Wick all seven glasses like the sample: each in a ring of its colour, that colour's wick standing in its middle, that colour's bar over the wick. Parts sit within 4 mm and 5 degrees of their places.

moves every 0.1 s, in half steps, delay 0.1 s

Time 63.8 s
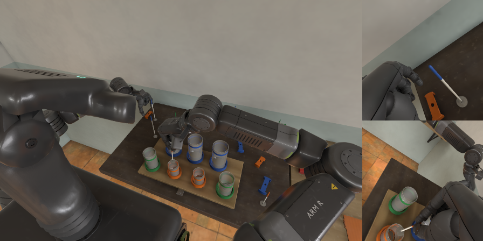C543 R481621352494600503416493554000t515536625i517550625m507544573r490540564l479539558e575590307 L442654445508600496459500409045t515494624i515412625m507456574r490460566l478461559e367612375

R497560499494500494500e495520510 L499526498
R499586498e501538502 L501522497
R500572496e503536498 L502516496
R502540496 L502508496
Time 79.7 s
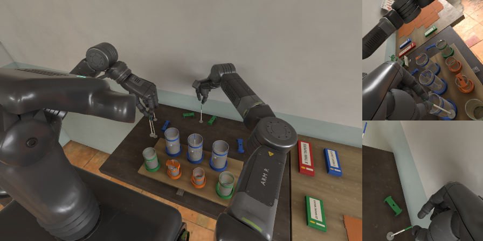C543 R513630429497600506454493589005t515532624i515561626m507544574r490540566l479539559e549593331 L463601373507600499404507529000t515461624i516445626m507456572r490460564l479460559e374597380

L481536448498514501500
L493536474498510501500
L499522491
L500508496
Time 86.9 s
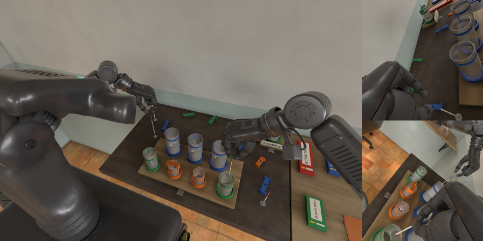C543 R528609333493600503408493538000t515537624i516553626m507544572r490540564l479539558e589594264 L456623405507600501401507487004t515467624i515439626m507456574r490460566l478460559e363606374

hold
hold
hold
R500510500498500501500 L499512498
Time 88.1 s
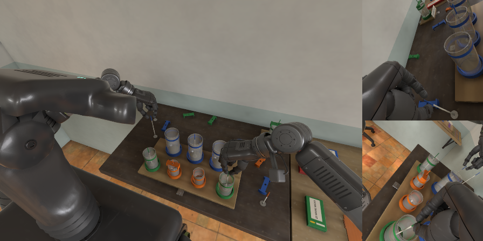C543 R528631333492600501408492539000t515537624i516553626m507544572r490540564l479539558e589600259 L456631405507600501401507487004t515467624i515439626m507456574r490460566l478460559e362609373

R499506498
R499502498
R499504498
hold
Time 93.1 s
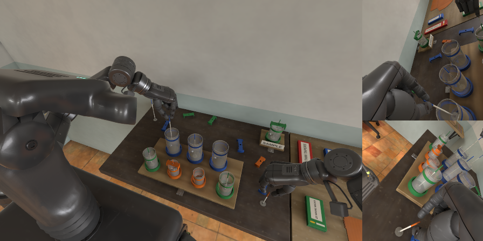C543 R559644322494600503408493538006t515532624i515562626m507544574r490540566l479539559e586597238 L480613380509600502401509488000t515462624i517447626m507456573r490460565l479460559e381601383

L497556499
L497534499
L497514499
L498506501
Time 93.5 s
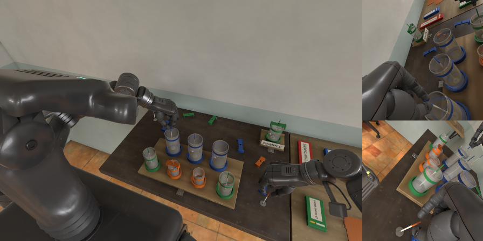C543 R559644322494600503408493538006t515532624i515562626m507544574r490540566l479539559e586597238 L480625380509600502401509488000t515462624i517447626m507456573r490460565l479460559e379607381

L498502501
L499504498
hold
L497500499
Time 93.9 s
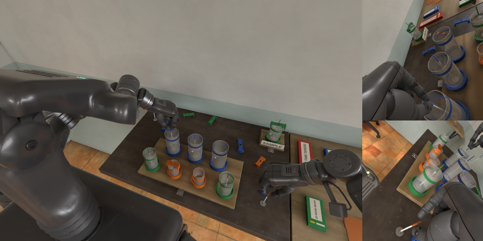C543 R559644322494600503408493538006t515532624i515562626m507544574r490540566l479539559e586597238 L480626380509600502401509488000t515462624i517447626m507456573r490460565l479460559e378608381

hold
hold
Rt501506500i501493500 Lt501499500i500501500
L497500499t500499500i500501500
Rt500506500i501492500 Lt500501500i500499500
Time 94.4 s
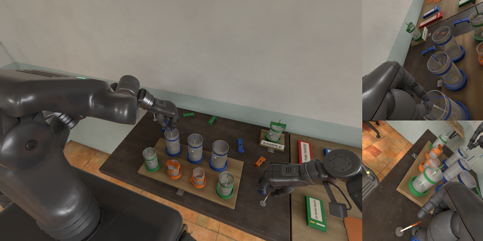C543 R559644322494600503408493538004t515533625i516560626m507544574r490540566l479539559e586597238 L480627380509600502401509488000t515462624i517446626m507456573r490460565l479460559e378608381

Rt500505500i501494499 Lt500502500i500498500
Rt500505500 Lt500503500i500497500
Rt500501499r500500499 L498496501t500503500i500496500
Rm500500499 L497482502t500504500i499494500m500500501r500500501
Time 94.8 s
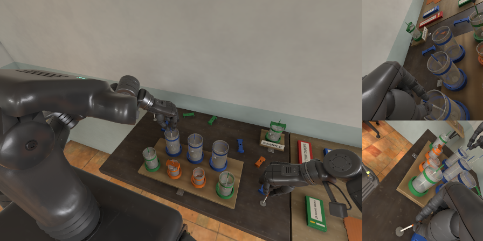C543 R559644322494600503408493538000t515539625i517553626m507544574r490540566l479539559e586597238 L480627380509600502401509488000t515464624i517445626m507456572r490460565l479460559e378608381

Rt500501499l500500499 L494466506l500500501
Ri500498499r500500499 L486468526m500500501
R497494499 L472478549
R497478499 L461488573i500499499m500500501
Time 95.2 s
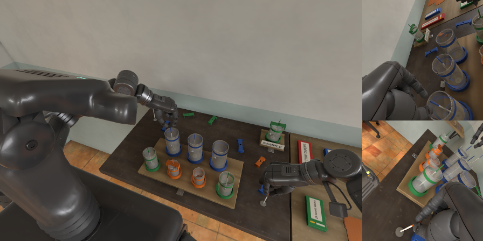C543 R559644322494600503408493538000t515538625i517553626m507544573r490540565l478539558e586597238 L479622382509600502401509488005t515468624i516439626m507456573r490460566l479461559e378606381

R497458499 L454492587
R498432501 L451496594498500501500
R496412500 L451498594e485492495
R488402503 L453496592
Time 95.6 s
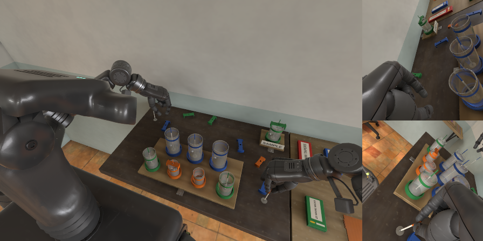C543 R559637322494600503408493538000t515538625i516553626m507544573r490540565l478539558e586597238 L470620399509600501401509488006t515468624i516439625m507456574r490460566l479461560e374606379

R475404509e511492531 L451494594
R450416518 L451494594501498502500
R426434526 L451496591
R411454531 L455500586
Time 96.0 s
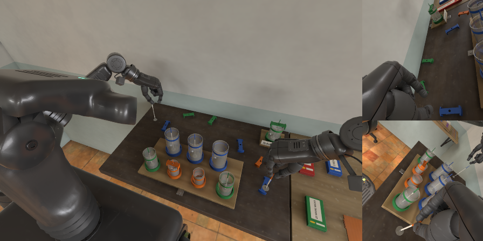C543 R554617324494600503408493539000t515538625i516553626m507544573r490540565l478539558e587595244 L460620419508600500401508487006t515468624i516438625m507456574r490460566l479461560e373604380

R406462535 L461504575
R403468534e505492578 L471512552501500502500
R403470534e502488580 L485518529
R403476534e496484583 L494514509
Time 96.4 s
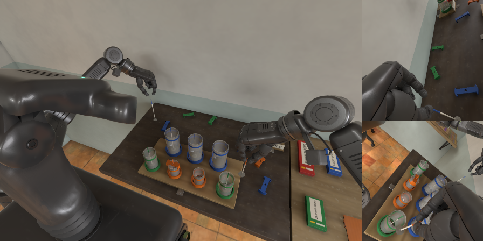C543 R537610330494600503408493538000t515538625i516553626m507544573r490540565l478539558e589595260 L453621434508600500401508487006t515468624i516438625m507456574r490460566l479461560e377603381

R400484533
R405506533
R412528530 L499498498
R433550522
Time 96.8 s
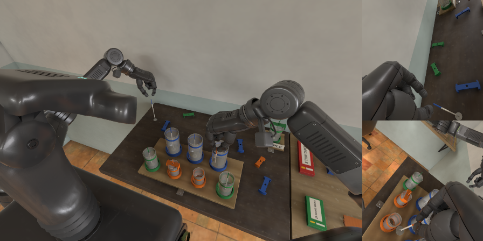C543 R515607339494600503408494538000t515538625i516553626m507544573r490540565l478539558e587592278 L452623436507600501401507487006t515468624i516438625m507456574r490460566l479461560e377604381

R457564514
R480562506
R493546500e503516493
R499524498
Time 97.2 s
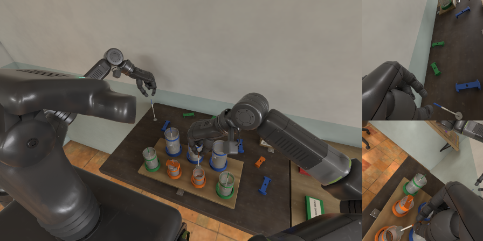C543 R504618343494600503408493538000t515538625i516553626m507544573r490540565l478539558e585596286 L452623436507600501401507487006t515468624i516438625m507456574r490460566l479461560e377604381

hold
hold
hold
hold
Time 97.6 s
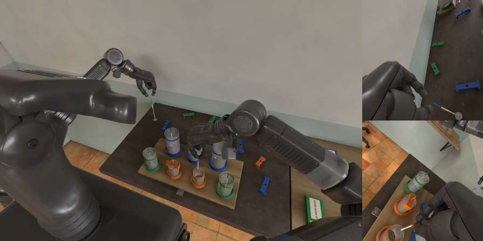C543 R504622343494600503408493538000t515538625i516553626m507544573r490540565l478539558e586597285 L452623436507600501401507487006t515468624i516438625m507456574r490460566l479461560e377604381

R501498497
R502498496 L504496495
R502498496
hold
hold
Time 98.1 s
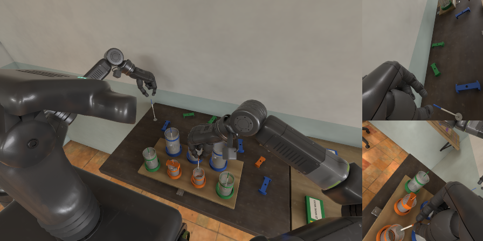C543 R504622342494600503408493538000t515538625i516553626m507544573r490540565l478539558e586597284 L452623436507600501401507487006t515468624i516438625m507456574r490460566l479461560e377604381

R501510497499500498500 L501512497
R500526496500500496500 L501526497
R500560496 L499532498
R499586498 L499526498
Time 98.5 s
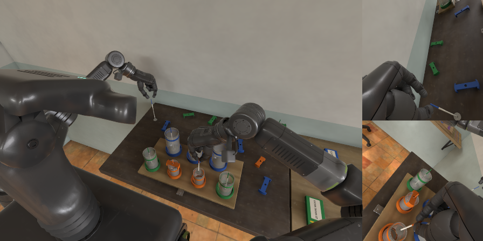C543 R505624342495600503408494538000t515538625i516553626m507544573r490540565l478539558e586597284 L452626436507600501401507487006t515468624i516438625m507456574r490460566l479461560e377605381

R501574497 L501518497
R501540497 L501512497
R501514497
R499504498
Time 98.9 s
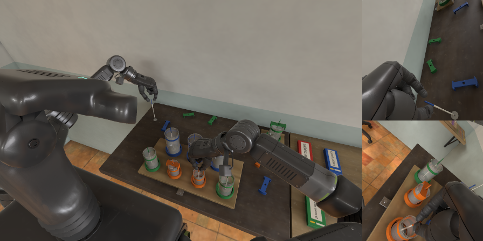C543 R505638342496600502408495538000t515538625i516553626m507544573r490540565l478539558e586604282 L452631436507600501401507487006t515468624i516438625m507456574r490460566l479461560e376608380

R500502500
R500504500
hold
L501498497
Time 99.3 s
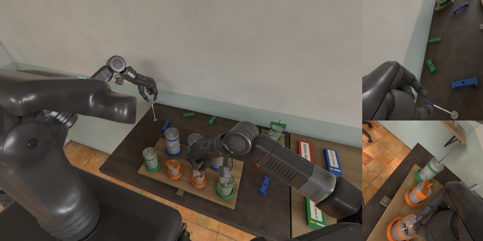C543 R505640342496600503408495538000t515538625i516553626m507544573r490540565l478539558e586604282 L452631436507600501401507487006t515468624i516438625m507456574r490460566l479461560e376608380

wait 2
R501500497m500500499 Lt500497500i500501500
Rt500501500i500499500m500500499 Lt500495500i500503501
Rt500499500i500501500m500500501 Lt500495500
Rt500498500i500501500m500500501 Lt500495500i500505500
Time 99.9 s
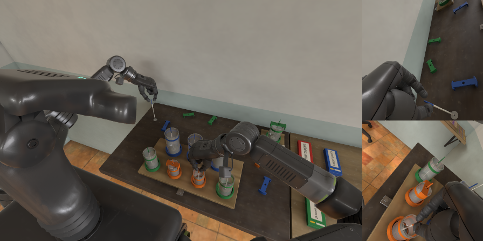C543 R505640342496600503408495538000t515538625i516554626m507544572r490540565l478539558e586605282 L452631436507600501401507487002t515464624i516440626m507456574r490460566l479461560e376608380

R499500498t500498500i500502500 Lt500495500i501507500
R499496498t500497500i500503500 Lt500495500i501506500
R499476498500496500500t500494500i499508500r500500501l500500501 Lt500498499i501504499
R504454500500490500500t500489500i498512500 Lm500500499r500500499l500500499
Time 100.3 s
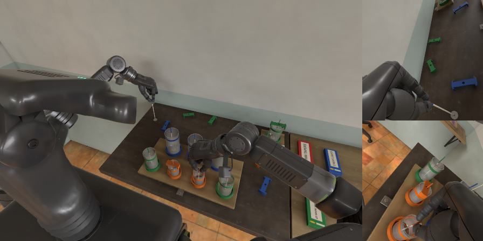C543 R505640342496600502408495538000t515535625i516556626m507544573r490540565l478539558e586605282 L452631436507600501401507487000t515460625i516445627m507456574r490460566l479461560e376608380

R520434506499480498500t500485500i499516500m500500501e498472516 Li500502499
R539426513497470499500t500483500i499517500e497470518 Lm500500498
R562440519496464500500t500483500i500518500
R583462525496460500500i500513500 L501494497
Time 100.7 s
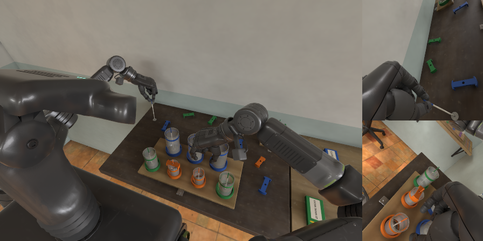C543 R510626344496600501403496523028t515517625i515576626m507544574r490540566l478539559e585600285 L452631436507600501401507487000t515461624i516445626m507456573r490460565l479461559e376608380

R594484528496460498500 L502476496
R597500528496462498500 L506456491e505476504
R597512528498462497500 L521436477e509468506
R595518529498462497500 L538428459e512468507
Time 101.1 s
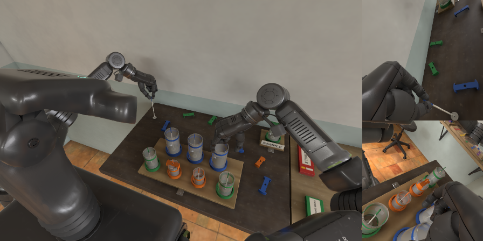C543 R529624350496600497400496495042t515508625i515586626m507544574r490540566l478539559e584600289 L453625435507600501401507487000t515461624i516445626m507456572r490460565l479461559e377606381

R595522529497462495500 L555436441
R592526529497462495500 L565446432
R589534528497462495500e479482542 L571458426
R587544527497460495500e477464546 L574462423
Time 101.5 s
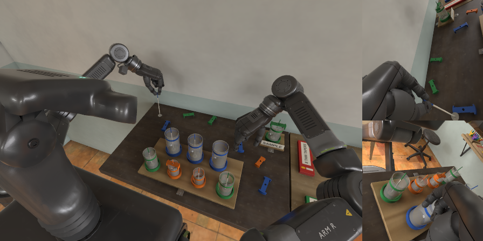C543 R549629356498600495405497468042t515508625i515586626m507544574r490540566l478539559e581600296 L465613423507600501401507487000t515461624i516445626m507456572r490460565l479461559e380600382

R580554525498462494500e475466542 L574466423
R571566521500462493500e471482547 L573466422
R555576515500464493500e472498544 L573466422
R539578508498466494500e472510542 L572466423
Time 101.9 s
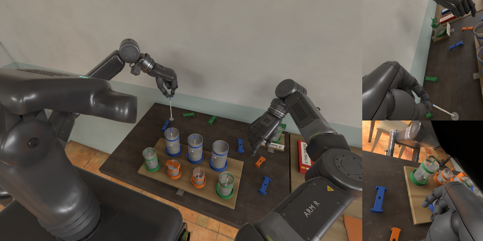C543 R565641361502600494417498444042t515508625i515586626m507544574r490540566l478539559e576595305 L481606407507600501401507487000t515461624i516445626m507456572r490460565l479461559e387597384

R522568505500472496500e477512531 L573466422
R508548502500480496500e484506520 L572464423
R502526499501488497500e491500508 L572464423
L572466423
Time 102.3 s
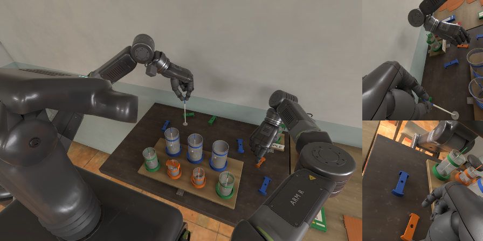C543 R569654363505600493429499430042t515508625i515586626m507544574r490540566l478539559e572596311 L496599391507600501401507487000t515461624i516445626m507456572r490460565l479461559e399591386

L572466423
L572468423
L573466425
L571468426e572462479
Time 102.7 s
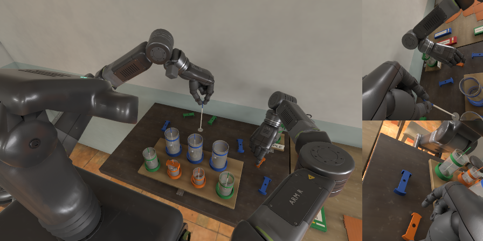C543 R569654363505600494429499429042t515508625i515586626m507544574r490540566l478539559e571596312 L512593376507600501401507487000t515461624i516445626m507456572r490460565l479461559e414584385

L563486431e567468478
L553504442
L533522462
L514528481
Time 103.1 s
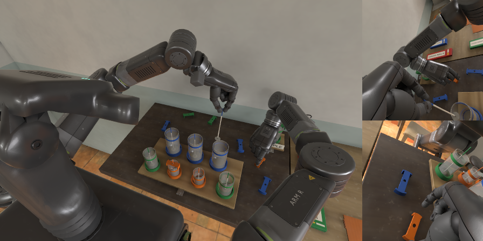C543 R569654362505600494429499429042t515508625i515586626m507544574r490540566l478539559e571596312 L525591362506600501401506487000t515461624i516445626m507456572r490460565l479461559e429578380

L503522493
hold
hold
hold
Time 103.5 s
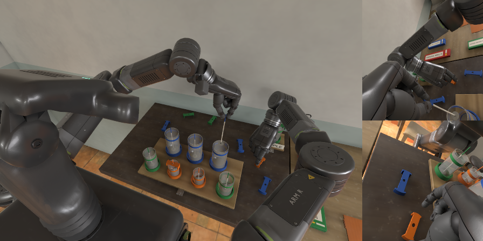C543 R569654363505600494429499429042t515508625i515586626m507544574r490540566l478539559e571596312 L526595361507600501401507487000t515461624i516445626m507456572r490460565l479461559e430580380

hold
hold
R496498500 L493498500
hold
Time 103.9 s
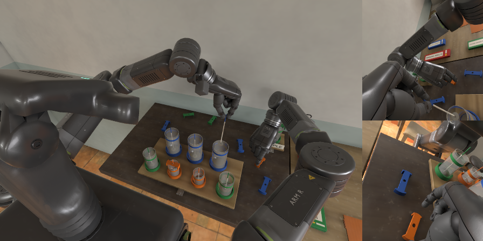C543 R569654363505600494429499429042t515508625i515586626m507544574r490540566l478539559e571596312 L527595361507600501401507487000t515461624i516445626m507456572r490460565l479461559e430580380

hold
R496496498 L497496499
hold
hold
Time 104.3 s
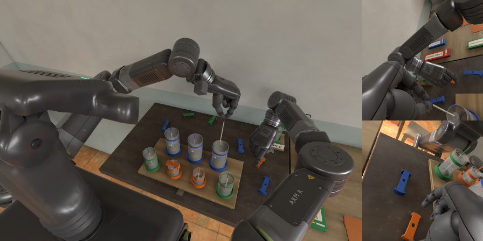C543 R569654363505600494429499429042t515508625i515586626m507544574r490540566l478539559e571596312 L526595361507600501401507487000t515461624i516445626m507456572r490460565l479461559e430580380

R497510499501500497500 L494510499501500494500
R496522498501502497500 L493526497502500492500
R494526499 L493548497
R497520499 L497564499501500497500
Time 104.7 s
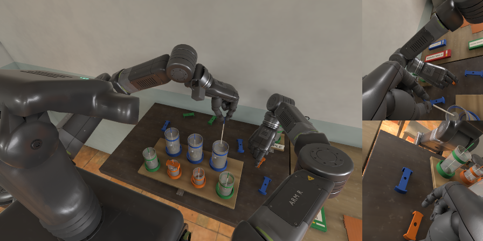C543 R569657363506600494429500430042t515508625i515586626m507544574r490540566l478539559e571597312 L526599361510599502401510487000t515461624i516445626m507456572r490460565l479461559e428583381

R497514499 L497576499
R496510498 L497578499
R496504498 L496578498e489542505
L496572498
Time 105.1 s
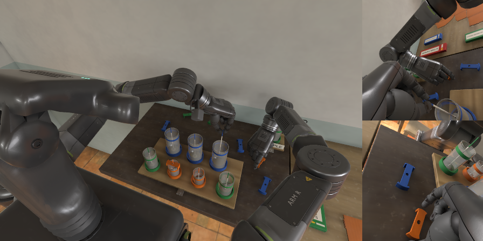C543 R569660363506600494429500430042t515508625i515586626m507544574r490540566l478539559e571599312 L526613361511599502401511487000t515461624i516445626m507456572r490460565l479461559e426592383

L496552498
L497532499
L497514499
L497506499
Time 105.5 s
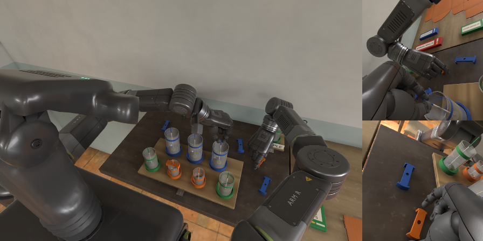C543 R569661363506600494429500430042t515508625i515586626m507544574r490540566l478539559e571600312 L526625361511599502401511487000t515461624i516445626m507456572r490460565l479461559e424598384

L497502499
L497502499
L497502499
hold
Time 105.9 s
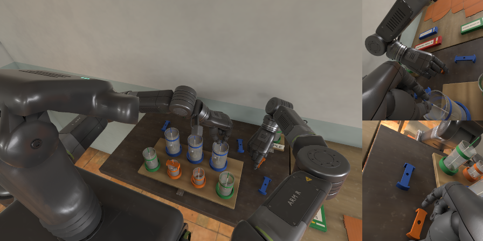C543 R569661363506600494429500430042t515508625i515586626m507544574r490540566l478539559e571600312 L526626361511599502401511487000t515461624i516445626m507456572r490460565l479461559e424599384

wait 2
R497500499t500503500i500497500 Lt500499500i500501500
Lt500501500i500501500
Rt500503500i500497500 Li500499500
Rt500503500i500496500 Lt500502500i500498500
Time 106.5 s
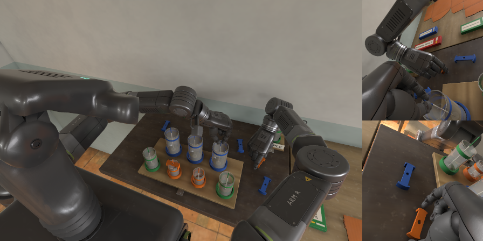C543 R569661363506600494429500430040t515509625i515584626m507544574r490540566l478539559e571600312 L526626361511599502401511487000t515461624i516445626m507456572r490460565l479461559e424600384

Ri500496500 Lt500502500i500497500
Rt500503500i500496500 L497494499t500504500i499495500
Rt500503500i500495500 L498482501502502499500t500509500i499491499m500500501r500500501l500500501
Rt500504500i500495500 L499470506503504501500t500511500i499490499
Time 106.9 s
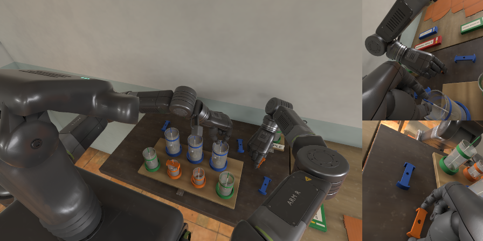C543 R569661363506600494429500430034t515513625i515579626m507544574r490540566l478539559e571600312 L526626361511599502401511487000t514464624i516442626m507456572r490460565l479461559e424600384

Rt500501499i500497499 L499480524508510502500t500508500m500500501
Rt501506499i501494499m500499498r500500499l501500499 L499502546514514503500
Rt501507499i501493499m500500497r500500497l501500497 L499524572519520504500m500500501
R497496499t501508499i501493499m500500497 L499534584522524505500
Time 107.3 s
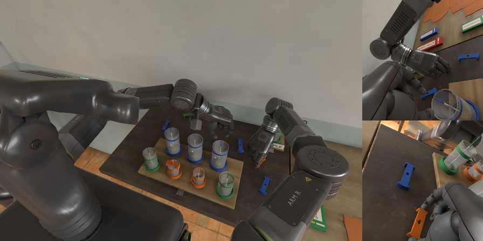C543 R569661363506600494429500430032t515513624i515577625m507544574r490540565l479539559e571600312 L526624366510599507401510494015t514474624i515433625m507456573r490460566l478461560e424598384

R497478499500504500500m500500497r500500497l500500498 L499540591524526504500
R496454498500512500500i500492499m500500497r500500497l500500498 L499540591524528501500e491516501
R490428495500522500500m500500497l500500498 L499542591526528500500e493516500
R480410491500532500500m500500497r500500497l500501498 L497540592528528499500
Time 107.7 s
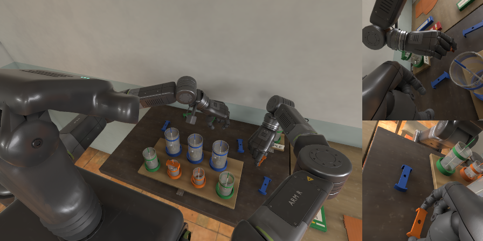C543 R569657363506600494426500433031t515514624i515577625m507544570r491540561l479539556e572598311 L527632385510597521401507514015t514474624i515432625m507456574r490460566l478461560e422601384

R466408488500536500500e522460464 L499540591527526497500
R453410485500538500500t500508500m500500497r499501498l500501498e523462459 L497542592526526495500
R437420479500538500500e525466453 L499540594525528494500
R425434477500538500500e523474454 L497540592525528494500
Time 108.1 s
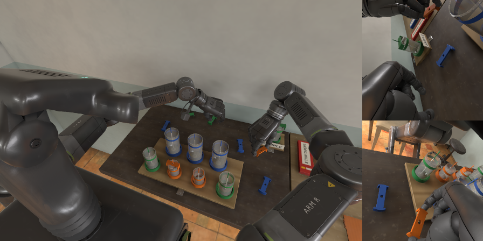C543 R564641361505600493414501449031t515514624i514576625m507544567r491540559l479540554e577590304 L527640403515593534405504531015t514474624i515432625m507456574r490460566l478461560e422605384

R416446473499538503500m500501499r500502499e521482455 L498540585525526494500
R409458470499538503500e520488456 L498542575523524492500
R406470468500538500500e516486459 L498538552519518493500
R403478467500538500500 L497532525513512494500
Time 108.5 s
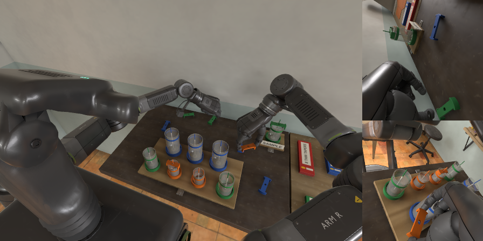C543 R546628356502600492403500478032t515514625i514576625m507545564r490542557l478541552e581585294 L528650424528585546414501551015t514474624i515432625m507456574r490460566l478461560e426612381

R401482469501538502500 L497518509508508497500
R398486468501538502500
R400486470501538502500
R402490470499538503500e500480486 Le500500500
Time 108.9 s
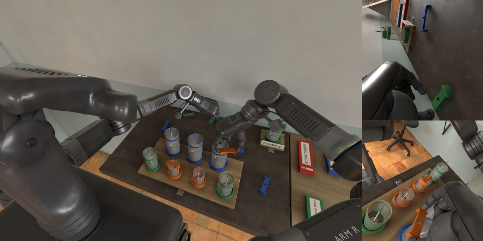C543 R526624349500600492400501504032t515514625i514576625m507545564r490542557l478541552e584583287 L528654428533581549417500556015t514474624i515432625m507456574r490460566l478461560e428615380

R411504472501538502500
R422520474500534500500
R446532483500526500500
R471534492501518502500
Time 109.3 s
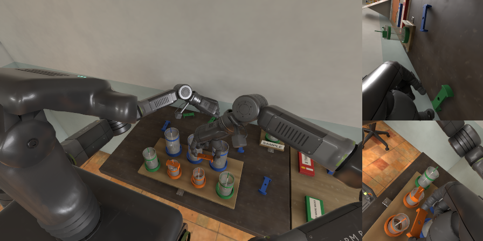C543 R508625343498600492405501530032t515514625i514576625m507545564r490542557l478541552e584579285 L528654428533581549417500556015t514474624i515432625m507456574r490460566l478461560e428614380

R489522498501510502500
hold
hold
hold
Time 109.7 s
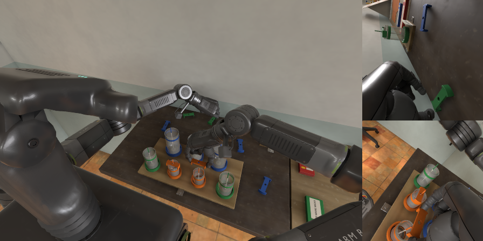C543 R504630342497600492408500538032t515514625i514576625m507545564r490542557l478541552e584580285 L528654428533581549417500556015t514474624i515432625m507456574r490460566l478461560e428614380

R499512498 L498510497
R500526500 L500522496
R500532500t499508499i502493499 L501526497
R499530498e501508502 L500520500
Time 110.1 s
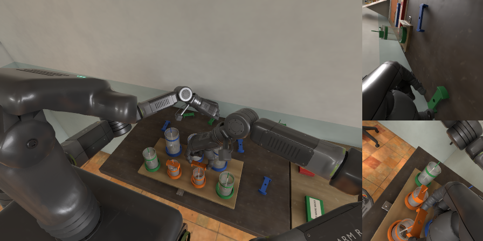C543 R505633342497600492408500538032t515514625i515577625m507545564r490542557l478541552e584582285 L528657428533581549417500556015t514474624i515432625m507456574r490460566l478461560e428616380

R496528498e499502503 L497516499
R496526498e501504502 L496510498
R497524499e499510506 L497502499
R497524499 L497500499
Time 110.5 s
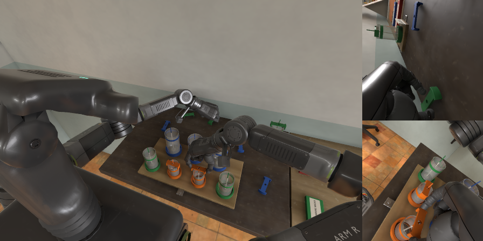C543 R505640342497600492408500538032t513514624i516577625m507545564r490542557l478541552e584583286 L528661428533581549417500556015t514474624i515432625m507456574r490460566l478461560e428618379

R497520499500502500500
R497518499
R497512499t502507499i500492499
R497508499
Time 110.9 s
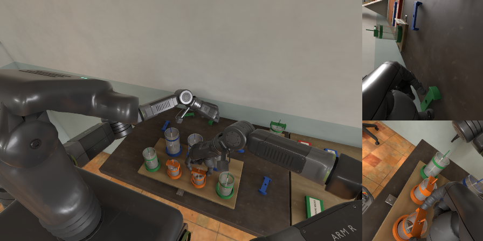C543 R505644342496600492408500539032t513514624i516577625m507545564r490542557l478541552e584585286 L528661428533581549417500556015t514474624i515432625m507456574r490460566l478461560e429618379

hold
hold
hold
Rt500504500i500496500 L498498497t500495500i500504500
Rt499500500i501500500
